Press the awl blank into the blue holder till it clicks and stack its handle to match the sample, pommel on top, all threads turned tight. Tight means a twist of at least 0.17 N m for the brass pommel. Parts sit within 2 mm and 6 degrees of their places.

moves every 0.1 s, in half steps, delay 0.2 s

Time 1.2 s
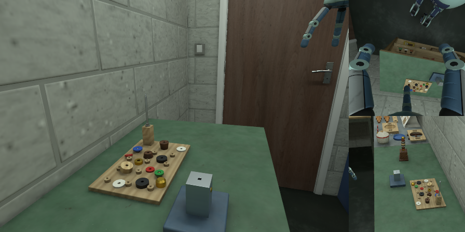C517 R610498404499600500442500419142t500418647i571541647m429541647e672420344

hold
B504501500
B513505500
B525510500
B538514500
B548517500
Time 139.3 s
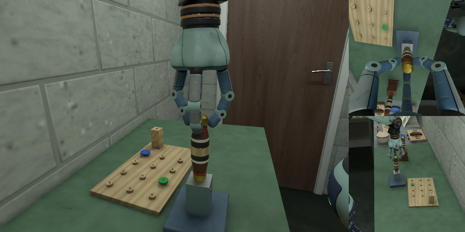C517 R508530335500600500584500446030t500477646i520512647m480511646e583428356

R500500500500436500500t500505500i500500499m504498500
R500500500500484500500t500505500i501500500m500501500
R500500500500542500500t500503499i495497498m505498498
R500500500500588500500t500506496i488493495m511494495
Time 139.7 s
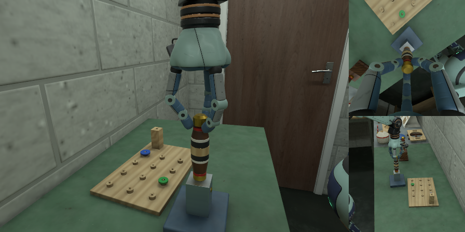C517 R508530335500600500600500502022t500483647i517510647m483510647e583428356

R502500500500606500500t500508495i485492493m513491493
R500500500502610500500t500510494i484493492m513491492
R500500500502612500500t500511495i483493492m514491492
R500500500500610500500t500512494i483492491m515491491
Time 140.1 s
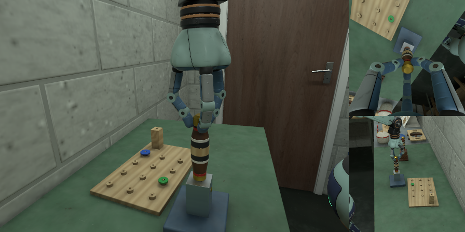C517 R508530335500600500581500442019t500483646i516508646m484509646e583428356

R500498500500610500500m514491492
R498498500502608500500
R498500500502608500500
R498498500500610502500
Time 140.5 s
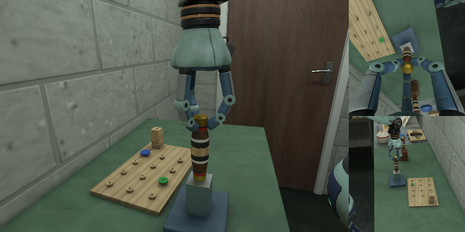C517 R508530335500600500511500401019t500484646i516508646m485509646e583428356

R498498500500612502500
R498498500500610500500
R498498500502608500500
R498498500502608500500
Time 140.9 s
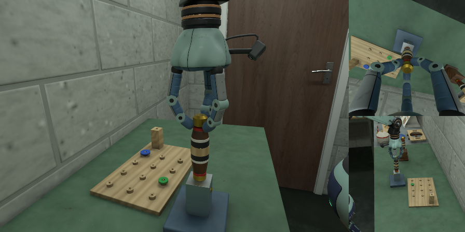C517 R508530335500600500434500425019t500483646i516508646m485509646e583428356

R498498500500610500500i482493491
R496498499500610502500
R496498499501610502500
R498498501502610500500
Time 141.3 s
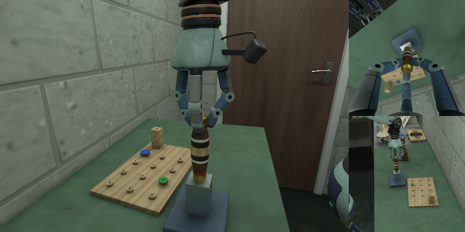C517 R508530335500600500400500498019t500483646i516508646m484508646e583428356

R498498501500610500500i484493492m515493492
R498498501500610502500
R498498501501610502500
R498498501502610500500
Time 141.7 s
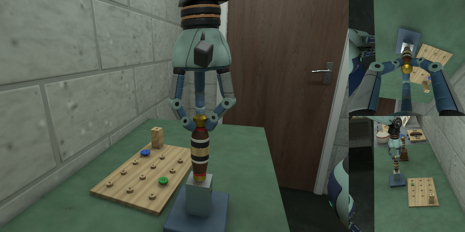C517 R508530335500600500431500573019t500483646i515508646m484508646e583428356

R498498501500610500500
R498498501500610500500
R500498502502610500500
R500498502502610500500
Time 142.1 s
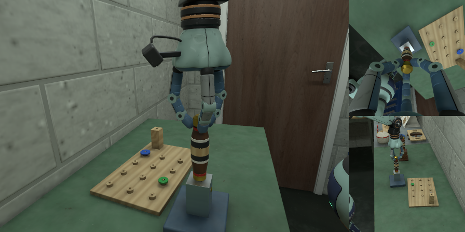C517 R508530335500600500507500600019t500483646i514509646m483508646e583428356

R500498500502610500500
R500498500502602500500t500510495i489494494m513495494
R500498500500568500500t500503498i496498498m504498498
R500498500500526500500t500499500i501500500m499500500
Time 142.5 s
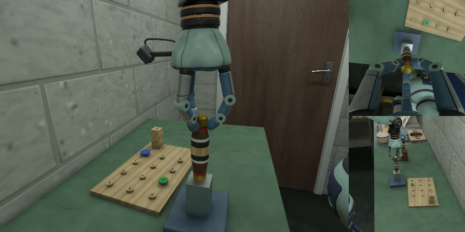C517 R508530335500600500579500562019t500483646i515509646m484508646e583428356

Rt500496500i502501500m497501500
R500500500500502500500t500496500i502502500m497501500
R500500500
Ri502501500m499500500
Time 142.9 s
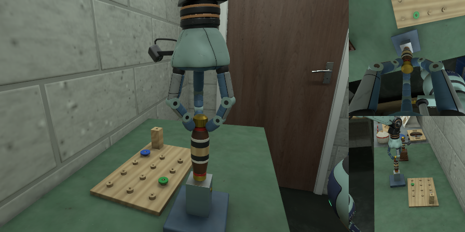C517 R508530335500600500590500544024t500481646i517510647m481510646e583428356

R500500500500492500500t500499500i502501500m500501500
R500500500500452500500
R500500500500412500500t500499501
R500500500500394500500m500501500
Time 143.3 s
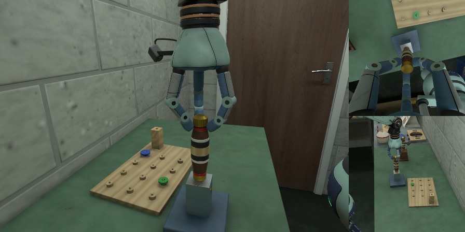C517 R508530335500600500587500550028t500478646i519511647m480510646e583428356

R500500500498390500500
R500500500498390500500
R500500500498390500500
R500500500500388500500
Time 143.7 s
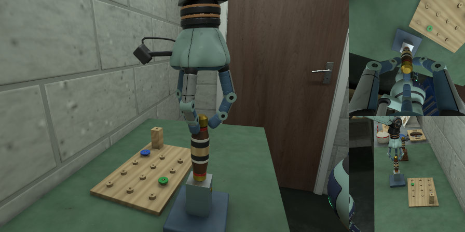C517 R508530335500600500525500597029t500477647i520511647m480511646e583428356

R500500500500388500500
R500500500498390500500
R500500500499390498500
R500500502500390500500
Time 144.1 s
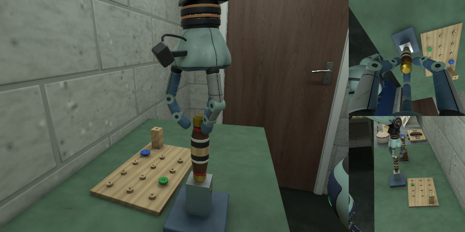C517 R508530335500600500444500583029t500477647i520511647m480511647e583428356

R500500500500390500500
R500500500498390500500
R500500500499390498500
R500500500500392500500
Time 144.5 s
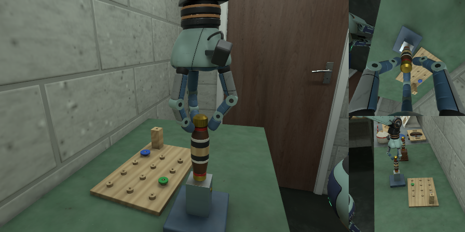C517 R508530335500600500401500514029t500477647i520511647m480511647e583428356

R500500500500390500500
R500500500500390500500
R500500500500392500500
R500500500500390500500
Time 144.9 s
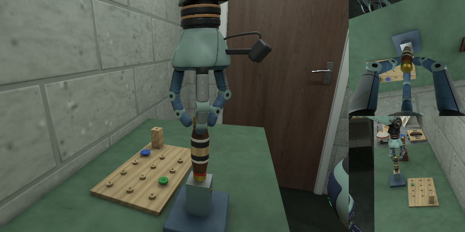C517 R508530335500600500423500436029t500477647i520511647m480511647e583428356

R500500500499390498500
R500500500499390498500
R500500500500390500500
R500500500500390500500
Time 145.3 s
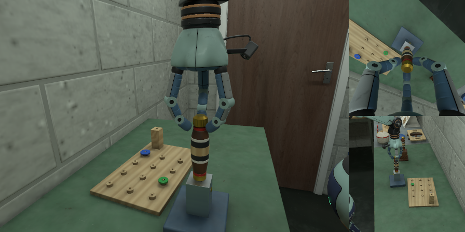C517 R508530335500600500496500400029t500477647i520511647m480511647e583428356

R500500500500388500500
R500500500498390500500
R500500500498390500500t500506500i496497500m504498500
R500500500500390500500
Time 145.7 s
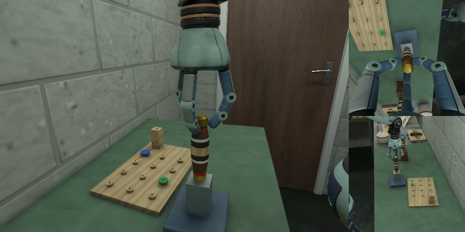C517 R508530335500600500572500430029t500477647i520511647m480511647e583428356

R500500500500400500500t500506500i496497500m504497500
R500500500500436500500t500504500i499500500m500499500
R500500500500486500500t500505497i494497497m507497497
R500500500500542500500t500510495i488493493m513494493
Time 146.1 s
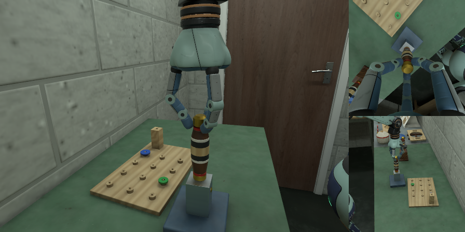C517 R508530335500600500600500499022t500483647i517510647m482510647e583428356

R500500500500588500500t500513493i483490490m518491490
R500498500500606500500
R500498500502610500500
R500498500502610500500i483492491m515490492
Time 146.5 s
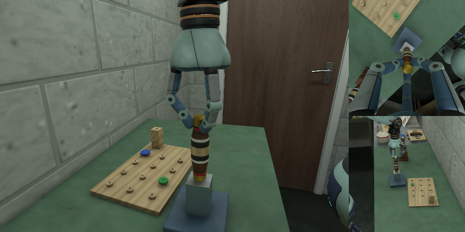C517 R508530335500600500592500460019t500484646i516508646m485510646e583428356

R500498500500610502500
R500498500500610502500
R500498498502610500500
R499498498502610500500
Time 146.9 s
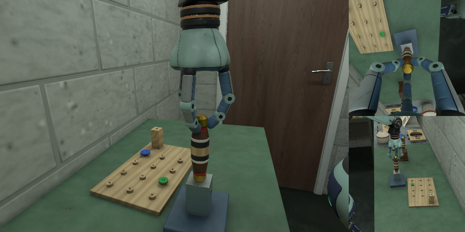C517 R508530336500600500532500405019t500484646i516508646m485510646e583428356

R498498500500610500500
R498498500500610500500i482494491m514491492
R498498500500610500500
R498498500500610502500
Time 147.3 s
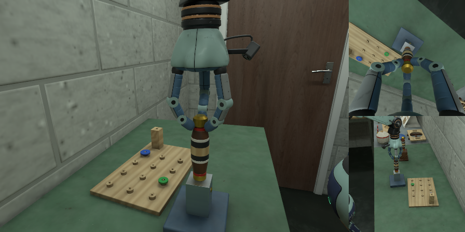C517 R508530336500600500452500412019t500484646i517508646m485509646e583428356

R496498499501610502500
R496498499502610500500
R496498499500610500500
R496498501500610502500
